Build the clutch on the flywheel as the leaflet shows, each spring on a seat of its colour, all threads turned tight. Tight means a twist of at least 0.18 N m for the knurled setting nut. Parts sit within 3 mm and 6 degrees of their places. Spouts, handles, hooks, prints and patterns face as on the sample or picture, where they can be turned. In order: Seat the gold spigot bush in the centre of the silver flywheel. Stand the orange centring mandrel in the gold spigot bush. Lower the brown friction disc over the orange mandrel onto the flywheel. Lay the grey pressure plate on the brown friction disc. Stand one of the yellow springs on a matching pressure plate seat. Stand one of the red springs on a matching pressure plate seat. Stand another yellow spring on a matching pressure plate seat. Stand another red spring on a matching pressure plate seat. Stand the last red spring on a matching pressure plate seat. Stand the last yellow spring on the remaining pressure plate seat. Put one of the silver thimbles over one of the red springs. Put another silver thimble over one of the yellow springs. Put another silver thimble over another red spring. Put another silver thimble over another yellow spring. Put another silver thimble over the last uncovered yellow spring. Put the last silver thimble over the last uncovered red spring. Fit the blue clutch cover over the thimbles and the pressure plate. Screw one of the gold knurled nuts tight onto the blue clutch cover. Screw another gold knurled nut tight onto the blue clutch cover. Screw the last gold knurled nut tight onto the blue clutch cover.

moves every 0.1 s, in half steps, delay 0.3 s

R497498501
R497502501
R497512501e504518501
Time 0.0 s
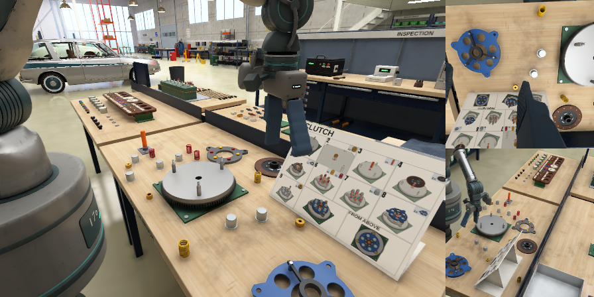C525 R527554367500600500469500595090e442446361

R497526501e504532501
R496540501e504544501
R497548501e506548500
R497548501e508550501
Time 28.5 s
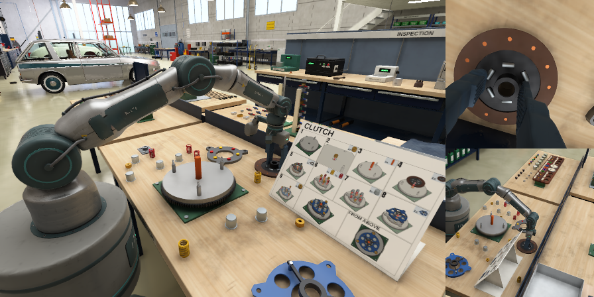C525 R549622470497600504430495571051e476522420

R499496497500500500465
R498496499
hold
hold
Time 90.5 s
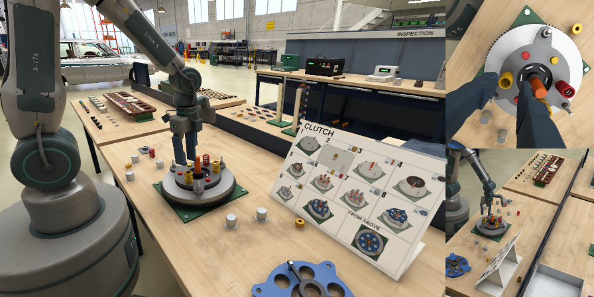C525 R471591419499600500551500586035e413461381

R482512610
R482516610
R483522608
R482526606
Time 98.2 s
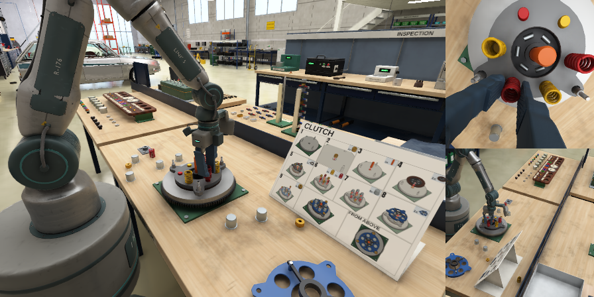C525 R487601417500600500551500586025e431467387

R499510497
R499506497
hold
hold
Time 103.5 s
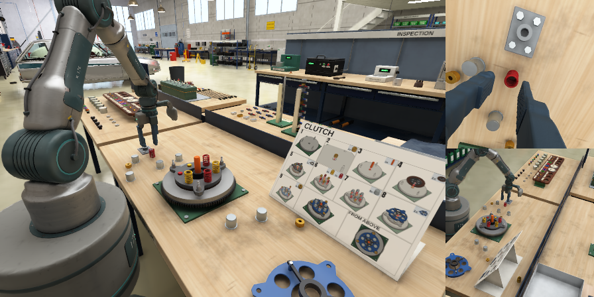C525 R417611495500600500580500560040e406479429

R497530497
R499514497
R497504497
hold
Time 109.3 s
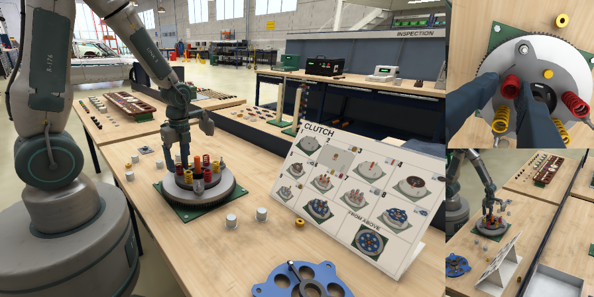C525 R463603427501600501580499560035e418463388

R499486497
hold
hold
hold
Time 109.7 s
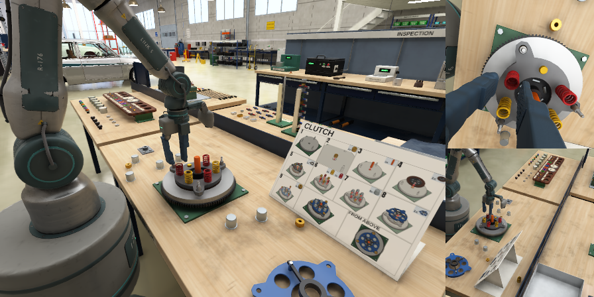C525 R463595427501600501580499560035e413461384

R498496499
R498488499e504490501
R498476499e504478501
R499466497e504466501
R499458497e502460501
R499448497e499456497
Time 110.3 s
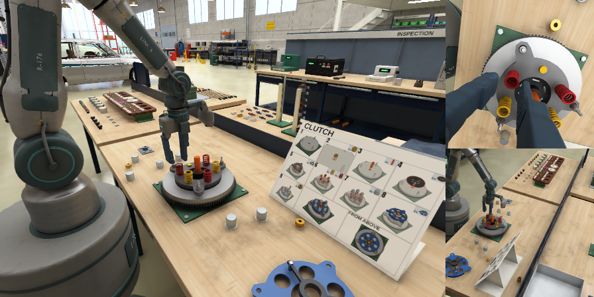C525 R463594427501600501580499560035e413461384

R498442499e496454494
R498446499e499456497
R498454499e502458501
R499456497e504458501
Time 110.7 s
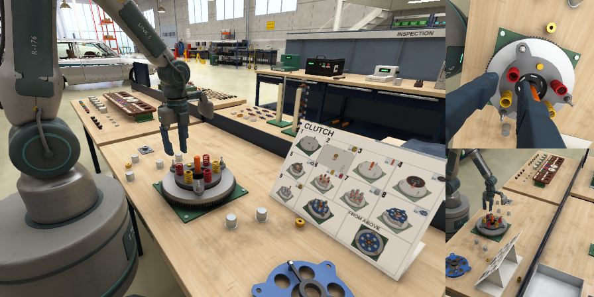C525 R463587427501600501580499560035e412453383

R499454497e504456501
R499452497e504456501
R498452499e504456501
R498452499e502456501
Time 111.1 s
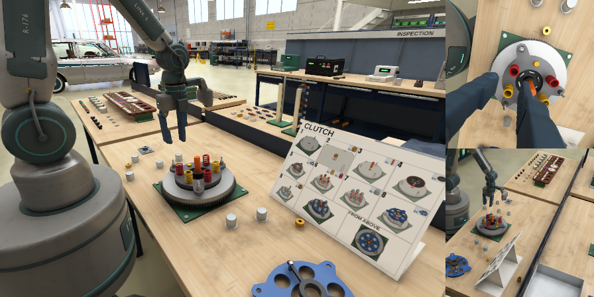C525 R463575427501600501580499560035e412443383

R498456499e505456504
R499454497e504456501
R499454497e504456501
R499454497e504456501
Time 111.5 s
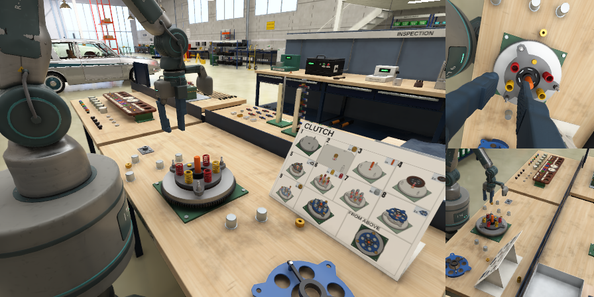C525 R463566427501600501580499560035e412434383

R499454497e504456501
R498454499e504456501
R498452499e502456501
R499454497e502456501
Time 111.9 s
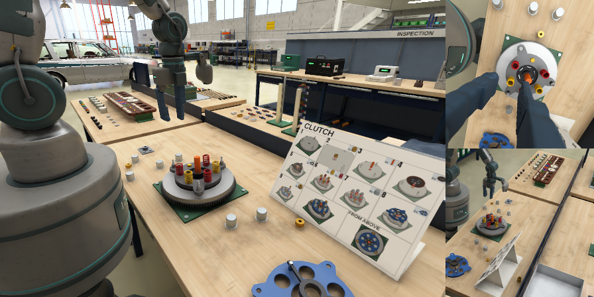C525 R463558427501600501580499560035e412424383

R499458497e505458504
R497468497e512460508
R496480499e510474508
hold
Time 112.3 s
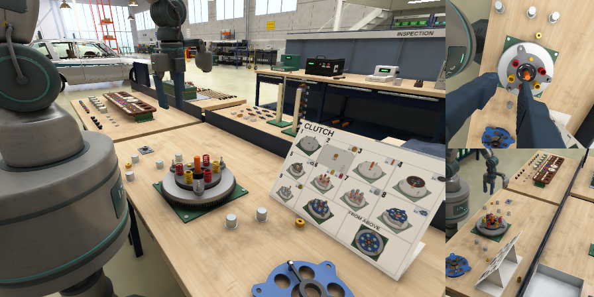C525 R463547427501600501580499560035e412415383

hold
R499496497
hold
hold
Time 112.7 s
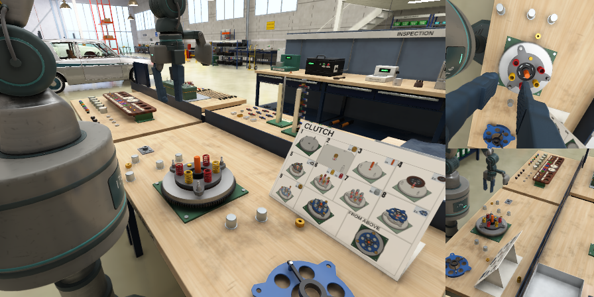C525 R463543427501600501580499560035e413409384

B501499500
B504494500
B508485500
B514475500
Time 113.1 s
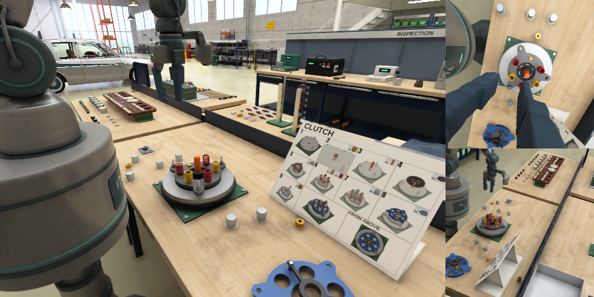C525 R463543427501600501580499560035e413410384

B519465500
B524457500
B528451501
B531446501
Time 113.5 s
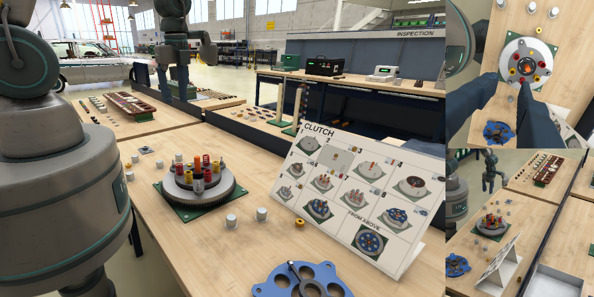C525 R469543421501600500580499560035e418410380

B533442500
B534439500
B535439500
B534440501
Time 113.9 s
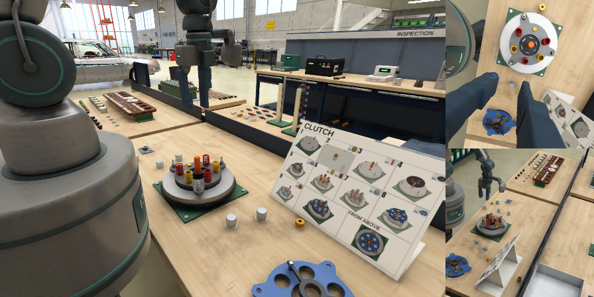C525 R487543405501600501580499560035e435410364

B532443500
B529448500
B526454500
B522462501
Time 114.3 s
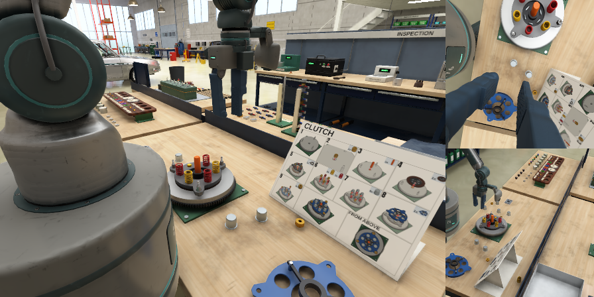C525 R508543386501600501580499560035e456409345

R497498501500500500500 B517470501
B512479500
B506489500
hold
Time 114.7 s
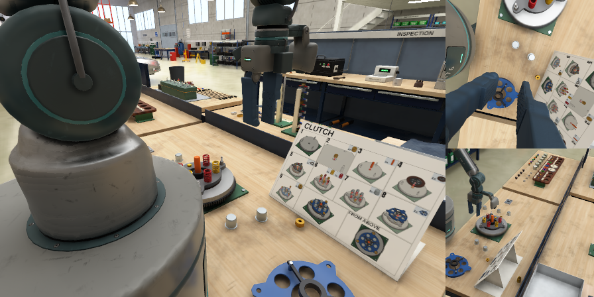C525 R524543371501600501580499561035e472409330

hold
hold
hold
hold
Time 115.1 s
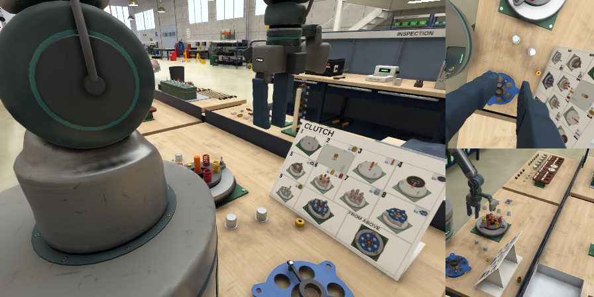C525 R527543368501600501580499561035e477409325

hold
hold
R508486503500504500506
R521474507500510500500
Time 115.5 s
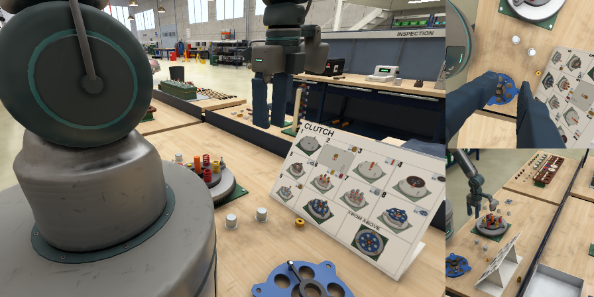C525 R527543369501600501580499561035e477410326

R548472515500522500500
R570476525500532500500
R585484530500538500500
R589492531500540500500
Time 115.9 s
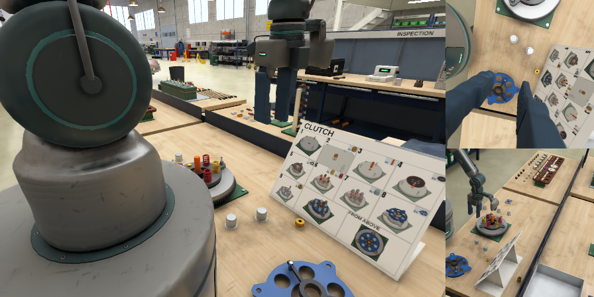C525 R530540370501600501582499557041e477409325

R587498531500540500500
R585502530501538498500
R584506532501538498500
R587508531501540498500
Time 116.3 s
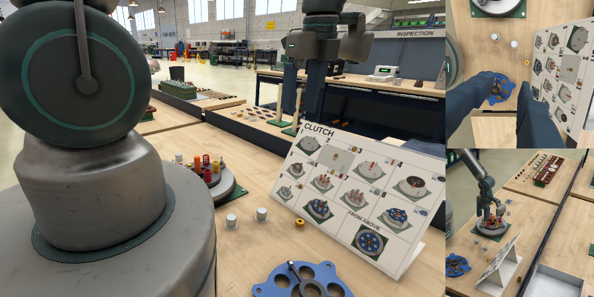C525 R548538376500600500595500532041e487413331

R589512531501540498500
R587516531501538498500
R585520530501538498500
R587522531501540498500
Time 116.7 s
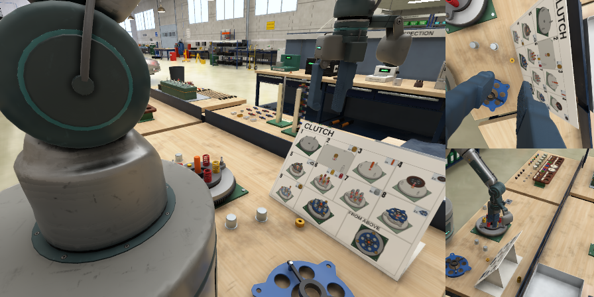C525 R567539383500600500600500504041e500419339

R587528531501540498500
R586532533501538498500
R587540531501538498500
R587546531501538498500
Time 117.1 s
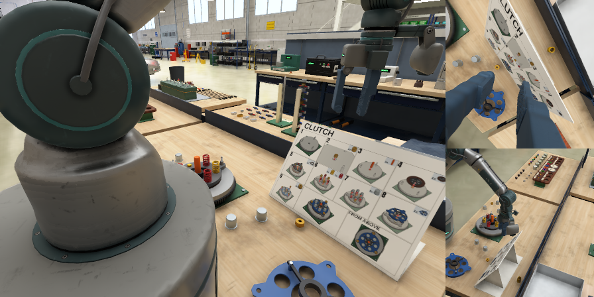C525 R585544390499600500597501475041e514429345

R585558530501538498500
R579568528501536498500
R570580525501532498500
R558588521501528498500
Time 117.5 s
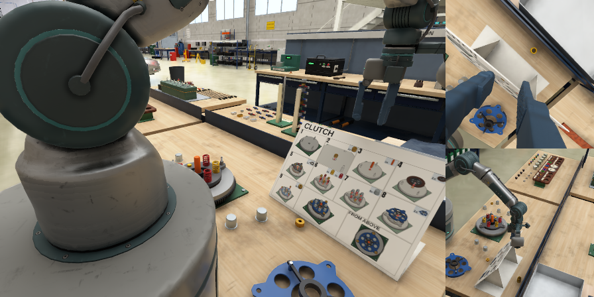C525 R604553397499600500586501449041e529445352

R541598515501520498500
R526606509501512498500
R512610502
R503610499
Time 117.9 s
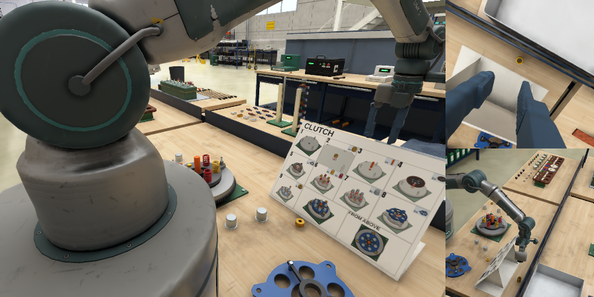C525 R618571403499600500573501431041e541467358

R497608497
R496602499
R498578499
R497552497
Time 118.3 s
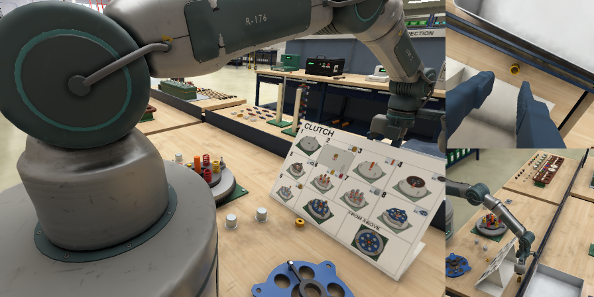C525 R621594404499600500570500429041e547485361

R497522497
hold
hold
hold
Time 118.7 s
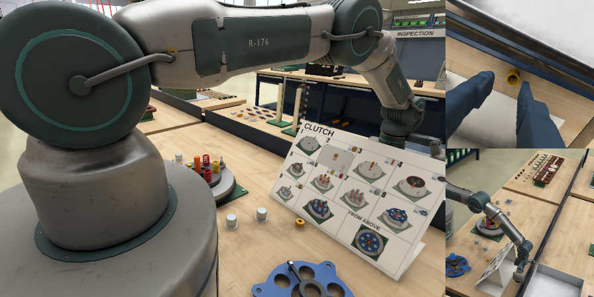C525 R620609404499600500570500429041e548498362

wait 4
R499506497
R501520498
R501540498
R498548499
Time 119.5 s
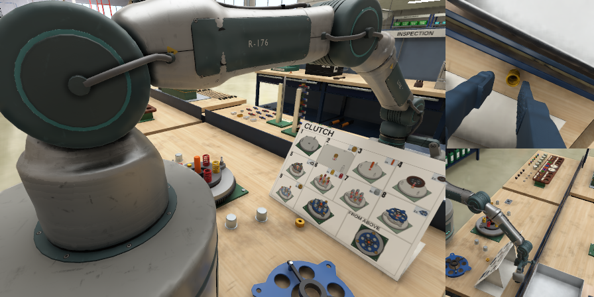C525 R620610404500600500570500429041e548498362

R496544499501502498500
R496528499
R496512499
R496504499
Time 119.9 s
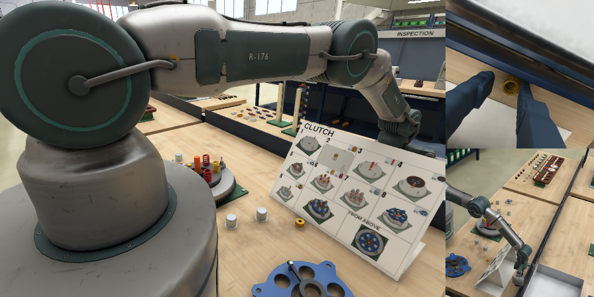C525 R621618404499600500570500429041e549506362

hold
hold
R499496497502500501460
hold
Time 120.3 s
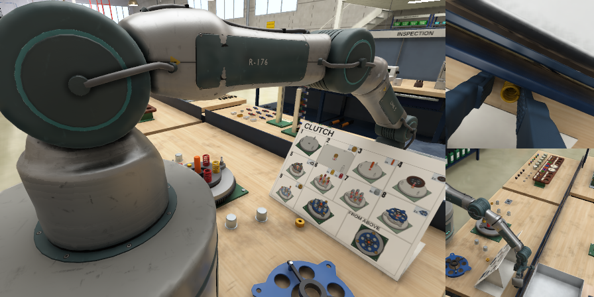C525 R621622404500600500570500428041e549509362

R497496497
hold
hold
hold
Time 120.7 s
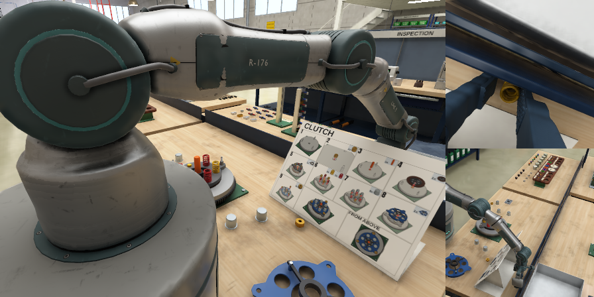C525 R621622404500600501570501428027e549510362

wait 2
R497480497
R497458497
R499426497
R497404497
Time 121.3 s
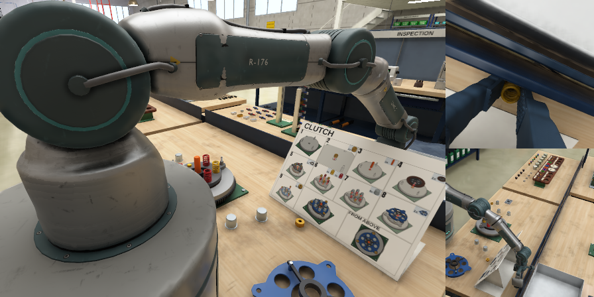C525 R621622404500600501570501428025e549509362

R497386497
R495384496500498500500
R492384497500496500500
R487386495499492502500
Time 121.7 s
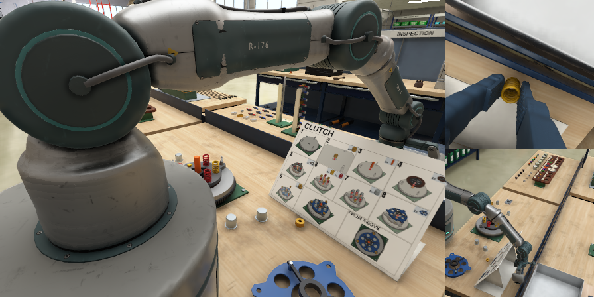C525 R621612404500600501570501428025e548497362

R477386494499488502500
R465388490499482502500
R453392488500474500500
R446398485500468500500
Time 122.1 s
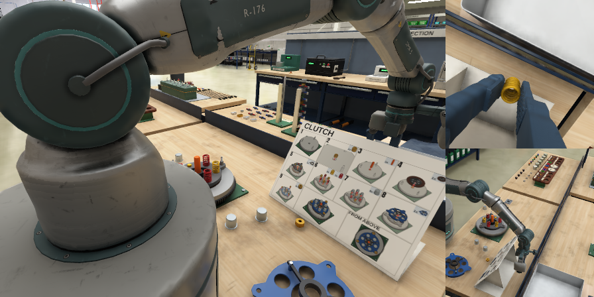C525 R619585404501600501572500430025e545479360

R440408485499464502500
R436418484499462502500
R432432482499462502500
R432440482499462502500
